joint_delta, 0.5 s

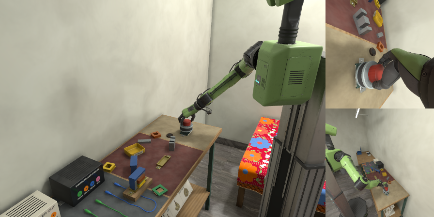R joints -40 62 93 -21 35, 317 -546 85, 5 -47 -88, 99 16 -3, 52, tips 15 13 124, 24 80 125, 6 79 125, -10 40 60. Torso joints 834. Camera 623 892 816, -9 -91 -40, -99 11 -1

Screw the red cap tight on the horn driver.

R714345510018647485t501511499i499493500m500493499r500502496
